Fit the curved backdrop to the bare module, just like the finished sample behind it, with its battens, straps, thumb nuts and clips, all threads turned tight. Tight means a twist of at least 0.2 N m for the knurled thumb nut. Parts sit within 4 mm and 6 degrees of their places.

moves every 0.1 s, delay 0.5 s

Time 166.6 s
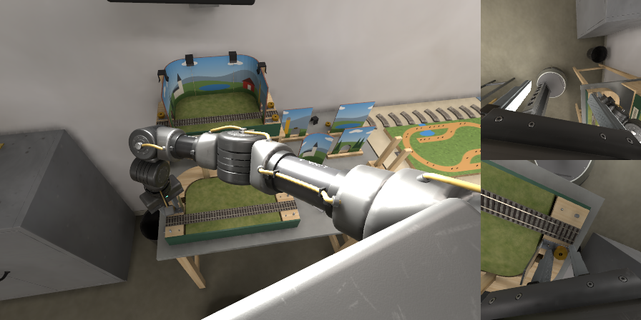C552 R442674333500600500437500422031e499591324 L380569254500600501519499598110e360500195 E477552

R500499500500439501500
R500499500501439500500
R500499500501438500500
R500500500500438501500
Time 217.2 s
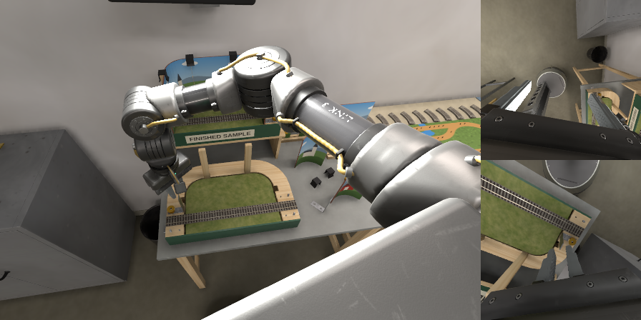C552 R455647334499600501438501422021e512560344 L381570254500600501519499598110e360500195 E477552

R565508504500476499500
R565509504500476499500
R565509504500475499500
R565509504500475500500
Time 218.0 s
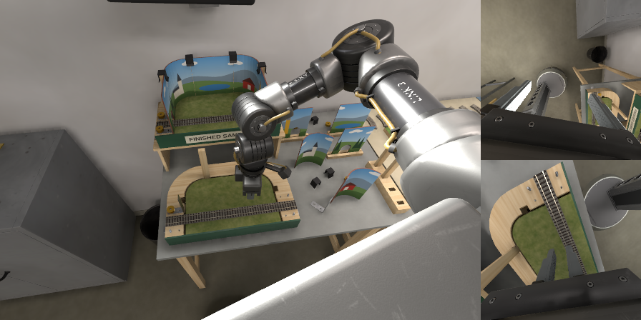C552 R509654338499600500504500400021e560556357 L380569254500600501519499598110e360500195 E477552

R559508503500477500500
R554508503500479500500
R544509502500483500500
R535510502500486500500
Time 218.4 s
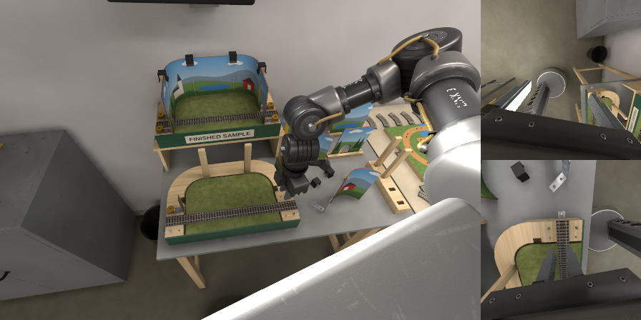C552 R537658341499600500539500408021e588557351 L380569254500600501519499598110e360500195 E477552

R523510502500490500500
R514508502501494499500
R506505501
hold
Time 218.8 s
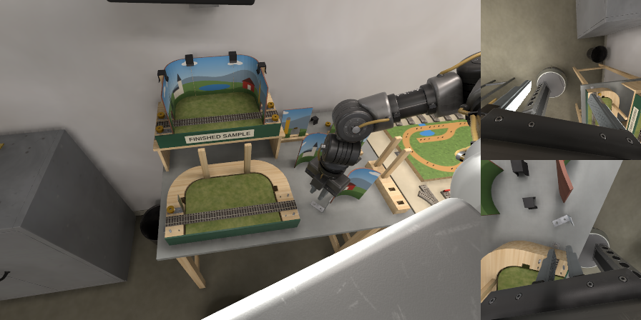C552 R561662343500600500566500425021e612558339 L380569254500600501519499598110e360500195 E477552

hold
hold
R500504498500501500500
R500510497500502500500
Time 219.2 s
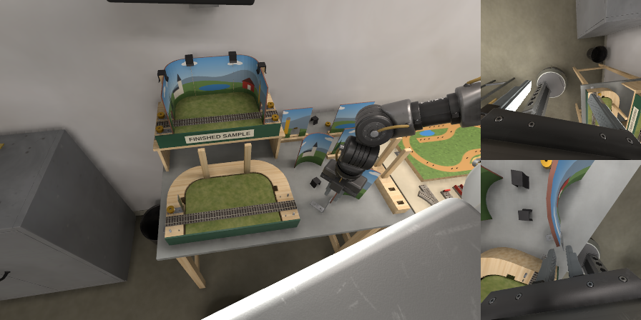C552 R572666343500600500577500436021e620558333 L380569254500600501519499598110e360500195 E477552

R500517498
R500520500
R500518500
R500513500
R500507500
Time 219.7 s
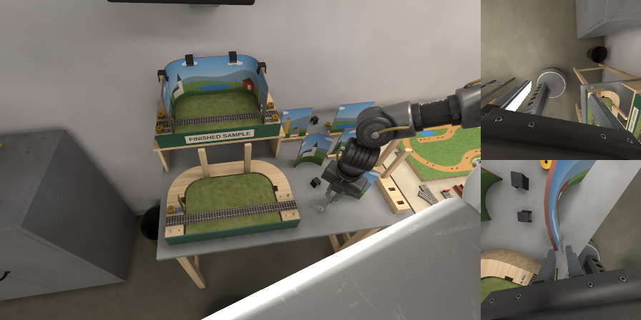C552 R573667343500600500577500436021e620559333 L380569254500600501519499598110e360500195 E477552

hold
hold
R499500499500500500480
hold
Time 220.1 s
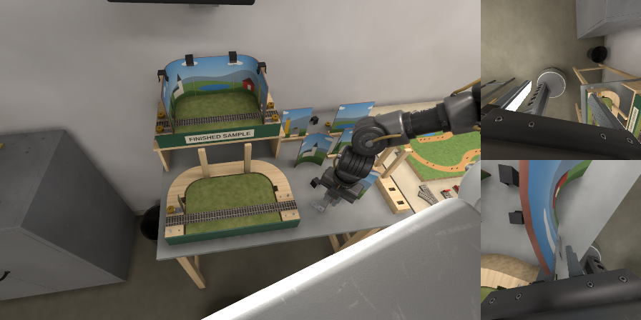C552 R573674343500600500576500435021e618563334 L380569254500600501519499598110e360500195 E477552

R500500500
hold
hold
hold
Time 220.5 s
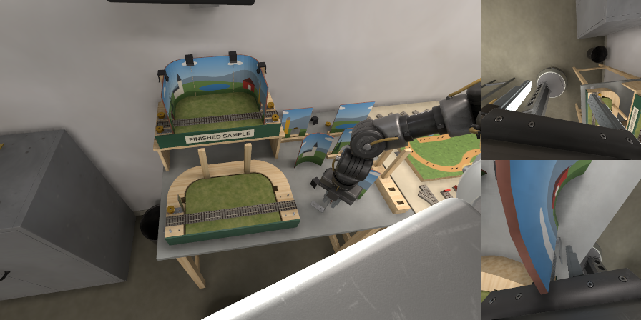C552 R573676343500600500576500435021e617564334 L380569254500600501519499598110e360500195 E477552

R500498500
R500494500
R500487500
R500477499
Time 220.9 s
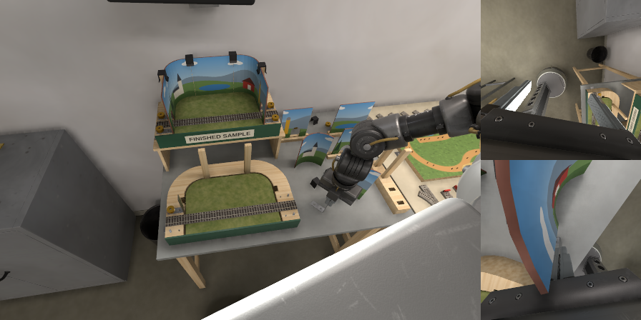C552 R573676343500600500576500435002e617564334 L380569254500600501519499598110e360500195 E477552

R500468500
R500464500
R500465500
R500473499
R500482500
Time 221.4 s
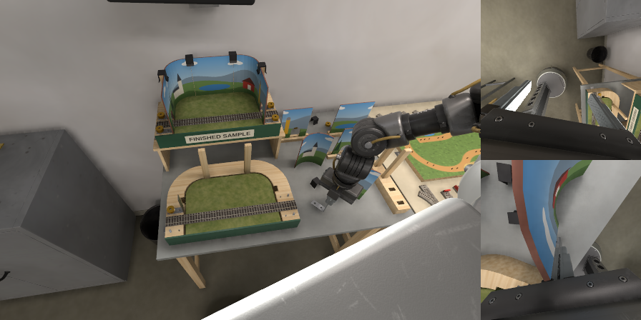C552 R573674343500600500576500435002e618563334 L380569254500600501519499598110e360500195 E477552

R500492500
hold
R500500500
hold
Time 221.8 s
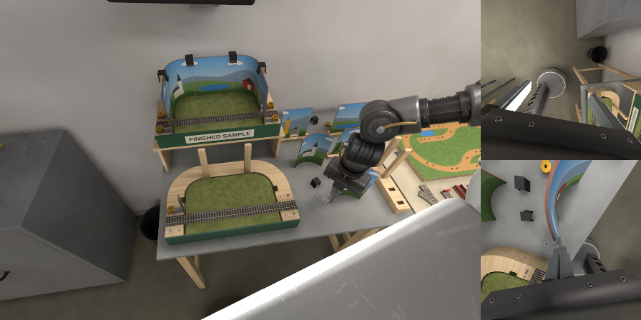C552 R573660343500600501576500435002e623557331 L380569254500600501519499598110e360500195 E477552

R499499500
R493498499500499500500
R485497497500497500500
R474495495500494500500
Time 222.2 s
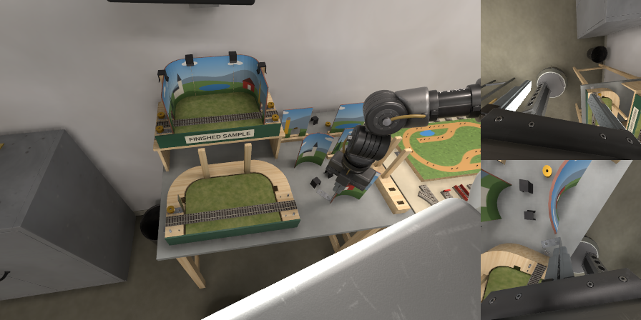C552 R573655343500600500576500435002e624555330 L380569254500600501519499598110e360500195 E477552

R463492493500492500500e470496526
R451491491500490500500e457495534
R444492489500489500500
R439496488499488500500
R439499488499487500500
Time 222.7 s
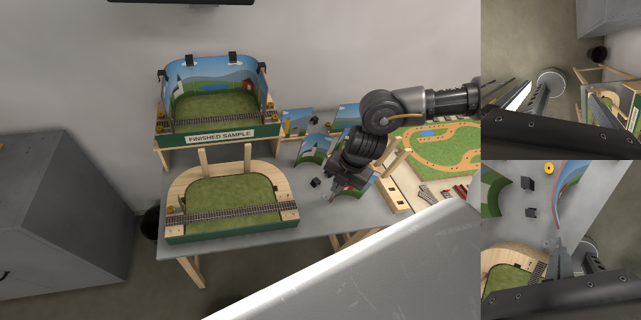C552 R570654342500600500577500437002e622555332 L380569254500600501519499598110e360500195 E477552

R438500488500487500500e430503527
R439500488500487500500e427501520
R439500488500487500500e428503513
R439501487500487501500e433504507
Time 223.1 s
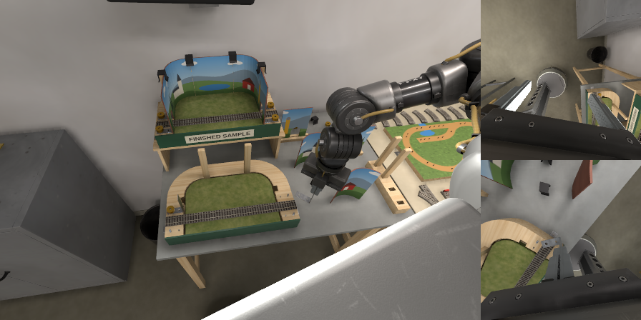C552 R551651338500600501585500448002e604553344 L380569254500600501519499598110e360500195 E477552

R438501487500487501500e434503502
R438500488500487501500e435501497
R439500488500487500500e437500493
R439500488500487500500
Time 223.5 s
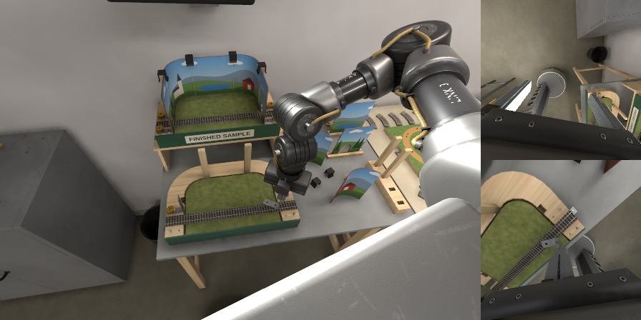C552 R526651333501600500594499465002e574555355 L380569254500600501519499598110e360500195 E477552

R439500488500488501500
R440501488500488501500
R445500489500488500500
R451500490500489500500
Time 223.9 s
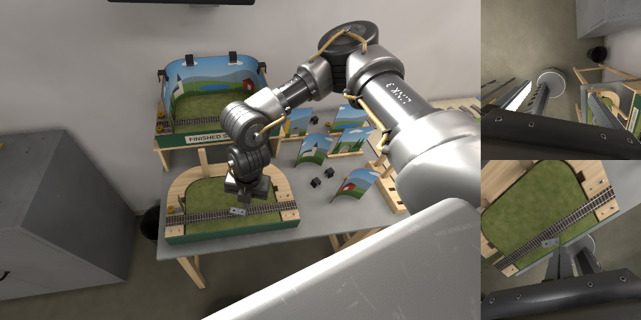C552 R500651327500600500599500483002e546556356 L380569254500600501519499598110e360500195 E477552

R461502492500492501500
R469505494500494501500
R481508497500496501500
R491510499
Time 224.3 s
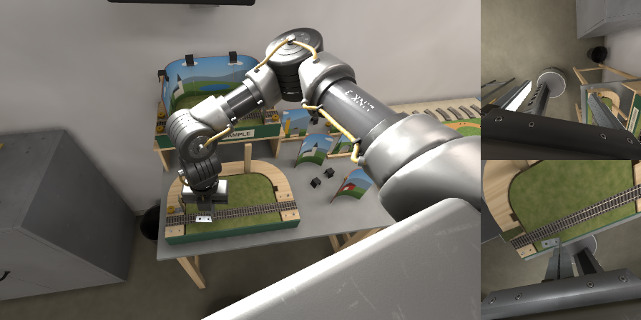C552 R474652322500600500600500501002e522557349 L380570254500600501519499598110e360500195 E477552

R497507500
R500502500
hold
hold
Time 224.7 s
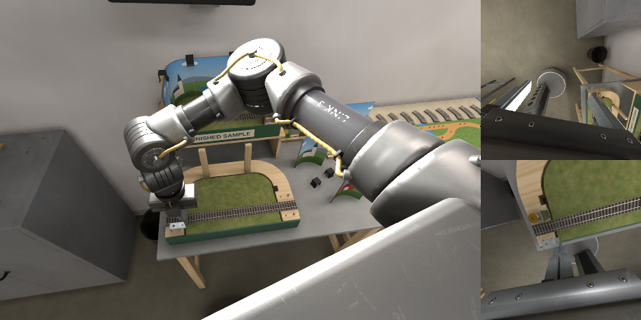C552 R457653318501600499599500514002e506558341 L381570254500600501519499598110e360500195 E477552

R500500500
R500502500501499500500
R501504499502499500500
R501506498
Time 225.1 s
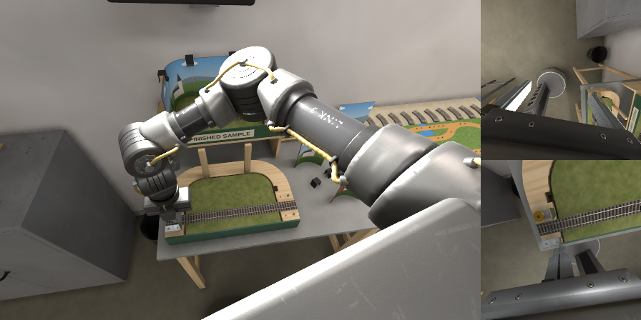C552 R454656317500600499599500516002e504560339 L380570254500600501519499598110e360500195 E477552

R500506499
R500506500e497502498
R501506500e496500498
R500506500e499502499
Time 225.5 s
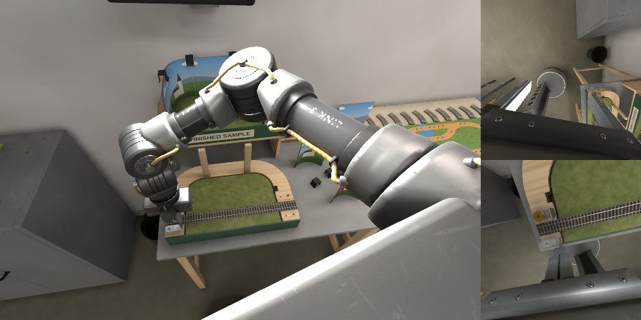C552 R454656317500600500599500517002e504560339 L380570254500600501519499598110e360500195 E477552

R500505500
R500505500
R501505500
hold
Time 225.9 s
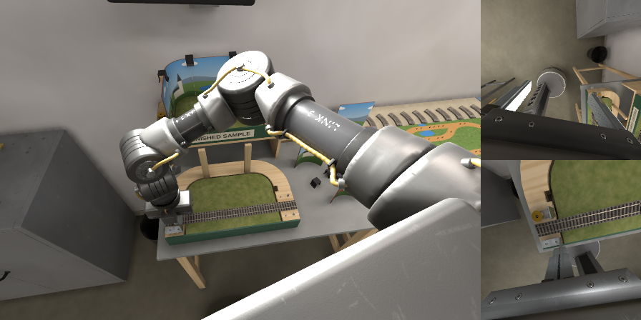C552 R454659317500600501599500517002e503562339 L380570254500600501519499598110e360500195 E477552

hold
R500501500500500500515
R500500500
hold
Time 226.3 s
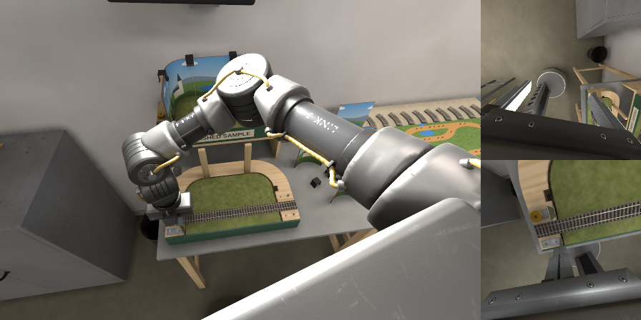C552 R454661317500600501599500517002e503563338 L380569254500600501519499598110e360500195 E477552

hold
hold
hold
hold
R502492501
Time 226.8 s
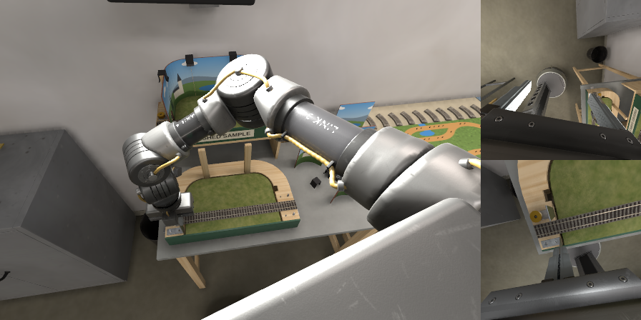C552 R454661317500600501599500517007e503563338 L380569254500600501519499598110e360500195 E477552

R504484501
R508475503500501500500
R514470505
R524474509500502500500
R536485513500503500522
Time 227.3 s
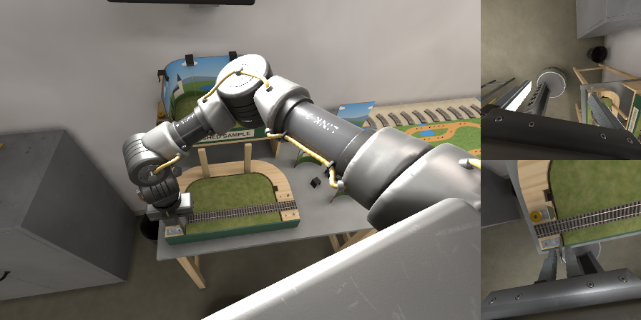C552 R454661317500600501599500517017e503563338 L380569254500600501519499598110e360500195 E477552

R548494518499504500500
R556499522499505500500
R560501523500505499500e555496519
R561501522500505499500e557495515
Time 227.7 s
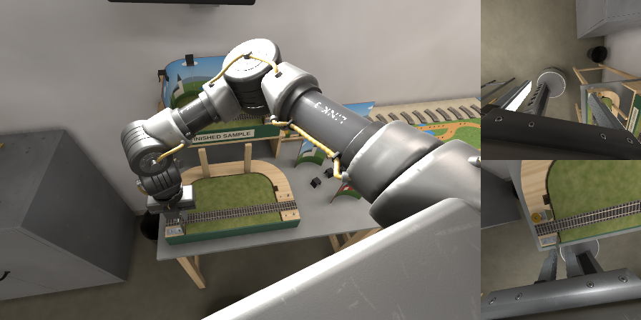C552 R458652318500600502599500516017e507557342 L380569254500600501519499598110e360500195 E477552

R560500522500506500500e562496512
R561501522499506500500e566497508
R560502522499505499500
R560500523500505500500
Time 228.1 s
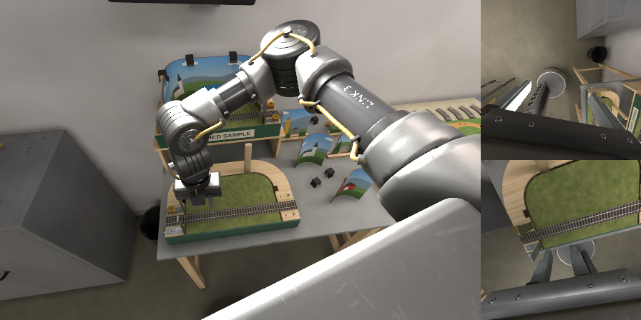C552 R476648325499600501599501510039e525554351 L380569254500600501519499598110e360500195 E477552

R560501522500505500500
R561501522500505500500
R560501522500505499500e561496484
R560501522500505499500e557496481
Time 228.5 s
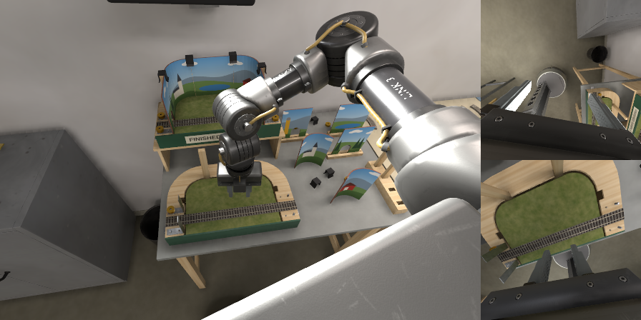C552 R501648335500600501600500502039e551552357 L380569254500600501519499598110e360500195 E477552

R559501522500505500500e554495477
R560501523500506500500e552498474
R560500523500506500500e548499473
R560501522500505500500e542500472
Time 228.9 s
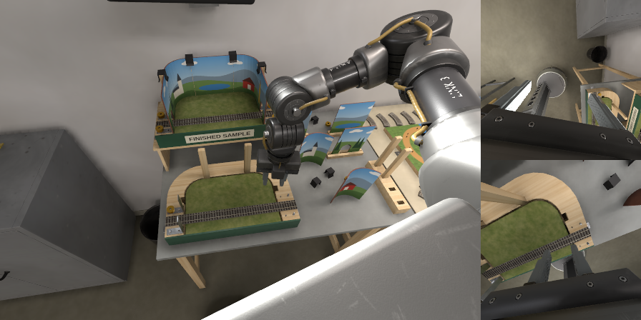C552 R526648345499600501600501495039e579551354 L380569254500600501519499598110e360500195 E477552

R560501522500505500500
R559503522500505499500
R556509521500505499500
R552518520500505500500
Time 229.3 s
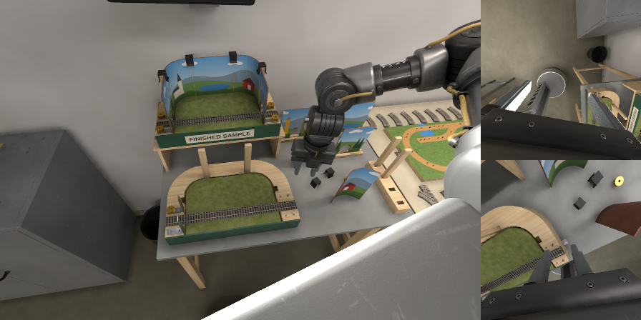C552 R551649355500600500599500487039e603550345 L380569254500600501519499598110e360500195 E477552

R547531518500504500500
R541541516501504499500
R529547511
R517548507501502500500
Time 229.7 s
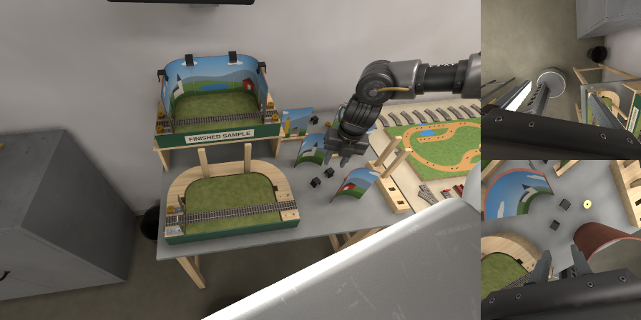C552 R576649365500600500598500480039e619550334 L380569254500600501519499598110e360500195 E477552

R508543504
R504535502
R501525501
R500517500
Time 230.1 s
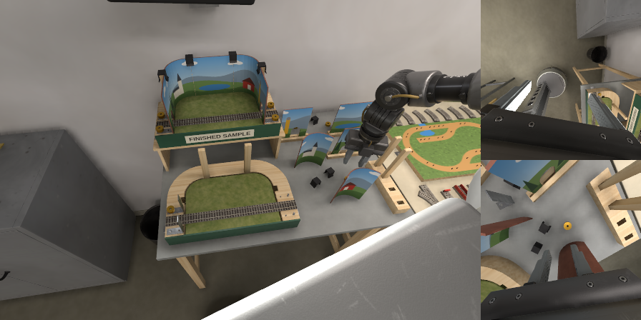C552 R596661373500600499596500473039e622555332 L380569254500600501519499598110e360500195 E477552

R500508500
hold
hold
hold
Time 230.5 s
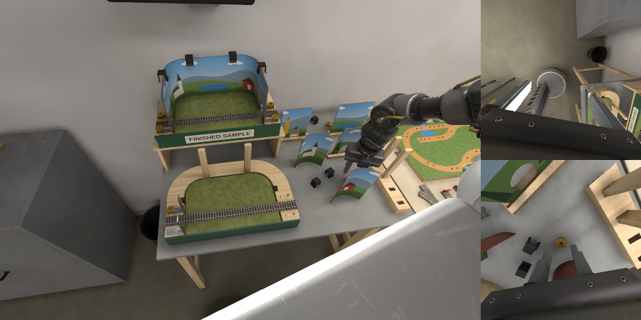C552 R602679375500600500596500472039e617565335 L380569254500600501519499598110e360500195 E477552

hold
R500505499500499500500
R500511499
R500514499500499500500
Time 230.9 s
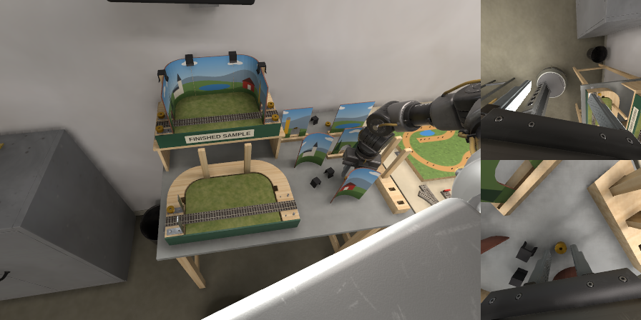C552 R602684376500600500596500472039e615568336 L380569254500600501519499598110e360500195 E477552

R500513500500499500500
R499508500
hold
hold
R500499500500500500462
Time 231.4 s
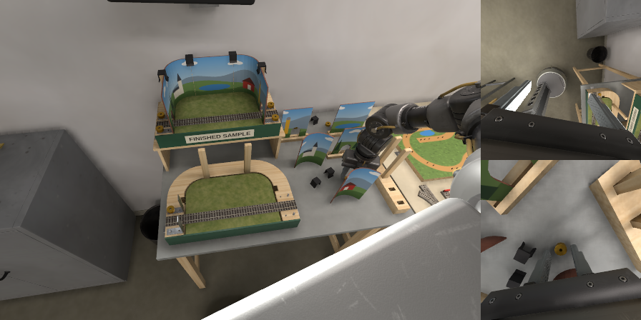C552 R602687375500600500596500473039e614569336 L380569254500600501519499598110e360500195 E477552

hold
hold
hold
R500499500
R500494500
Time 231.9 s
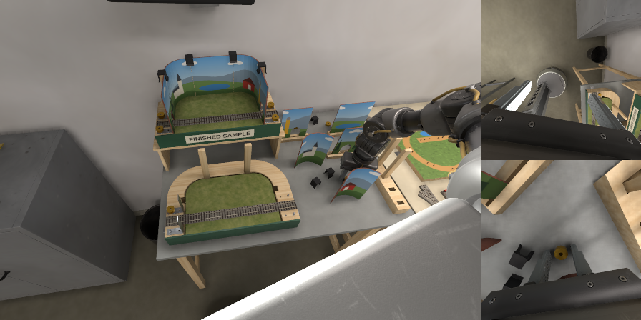C552 R602690375500600500596500473039e612572336 L380569254500600501519499598110e360500195 E477552

R500487500
R500477500
R500468499
R501464499
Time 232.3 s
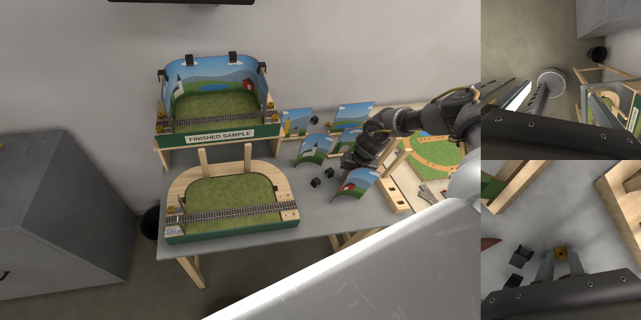C552 R602689375500600500596500473024e612572337 L380569254500600501519499598110e360500195 E477552

R500465499
R500473500
R500483500
R500492500
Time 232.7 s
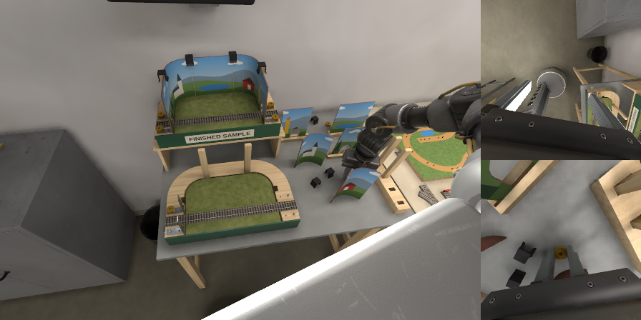C552 R602684375500600500596500474024e615568335 L380569254500600501519499598110e360500195 E477552

R500497501
hold
hold
R495494498500497500500
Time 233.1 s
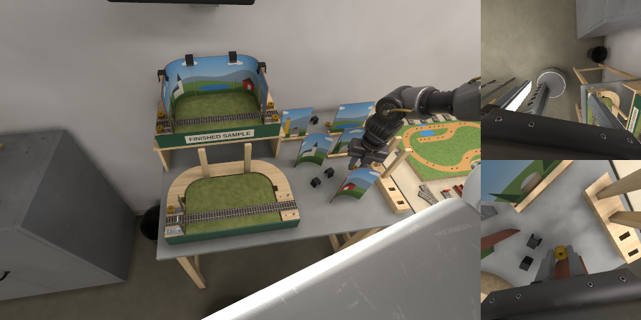C552 R602670375500600500596500474024e621560332 L380569254500600501519499598110e360500195 E477552

R489489496500494500500
R477485492500487500500
R466485487500480500500
R453488483500473500500e492491508
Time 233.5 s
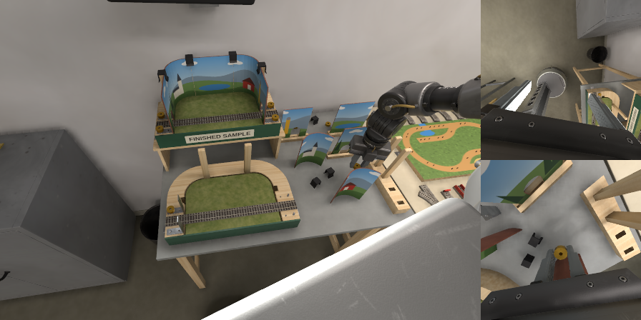C552 R602668375500600500596500474024e621559332 L380569254500600501519499598110e360500195 E477552

R444491480500468500500e484493515
R439492479499465500500e477495520
R440493478499465500500e474497521
R440493479499465500500e467498524
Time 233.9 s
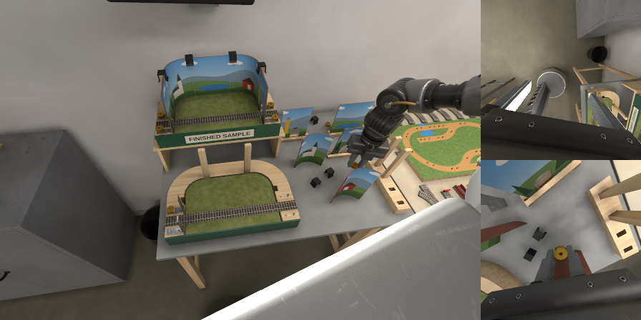C552 R597664374500600500599500483024e622557331 L380569254500600501519499598110e360500195 E477552

R440493478500465500500e462498525
R440493478500465501500e457496525
R439493478500464501500e452498524
R439493479499464500500e448499523
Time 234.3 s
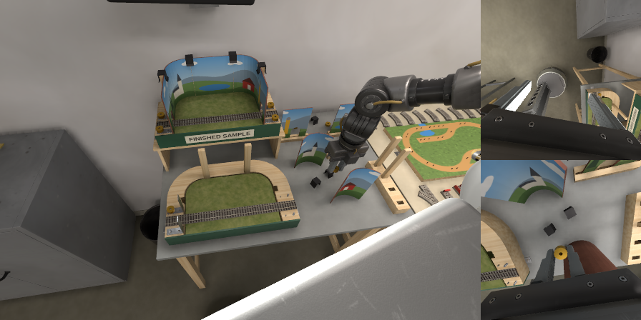C552 R576660365500600500596500527024e616555337 L380569254500600501519499598110e360500195 E477552

R439493478499465500500e442497521
R440493478500465500500
R440492478500465500500
R440492478500465500500
